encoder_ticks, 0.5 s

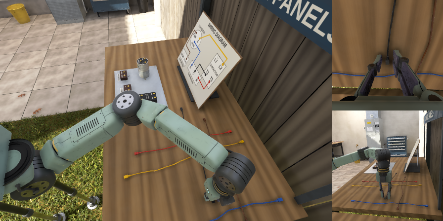R joints -14 104 87 81 77 95 -148, 737 -269 872, 0 0 -100, 98 -17 0, 28. Torso joints 572. Base. Camera 539 -326 1522, 25 57 -79, 91 -41 -1
1888,3227,3034,2975,2923,3133,360,28,572,0,0,2048

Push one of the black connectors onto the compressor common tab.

1888,3224,3037,2977,2925,3129,358,28,572,0,0,2048
